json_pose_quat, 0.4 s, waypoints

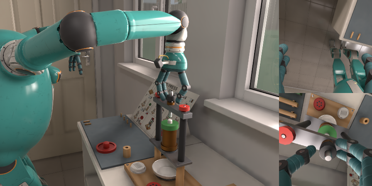R 397 -555 311, -2 0 -100, -17 98 0, 35, tips 0 -26 145, 12 26 147, -12 27 146. L 358 234 287, 0 0 -100, 0 -100 0, 126, tips 0 75 145, 12 -74 147, -12 -74 147. Base. Camera -101 -1084 521, 55 79 -27, 82 -57 1
{"right": {"position": [0.397, -0.555, 0.311], "rotation": [0.008, 0.087, -0.996, -0.001], "gripper": 0.035, "thumb": [0.000, -0.026, 0.145], "index": [0.012, 0.026, 0.147], "middle": [-0.012, 0.027, 0.146]}, "left": {"position": [0.358, 0.234, 0.287], "rotation": [0.002, 1.000, 0.001, 0.000], "gripper": 0.126, "thumb": [0.000, 0.075, 0.145], "index": [0.012, -0.074, 0.147], "middle": [-0.012, -0.074, 0.147]}, "base": [0.000, 0.000, 0.000]}

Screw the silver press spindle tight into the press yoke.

{"right": {"position": [0.399, -0.555, 0.311], "rotation": [0.005, 0.505, -0.863, -0.006], "index": [0.012, 0.025, 0.147], "middle": [-0.012, 0.027, 0.147]}, "base": [0.000, 0.000, 0.001]}
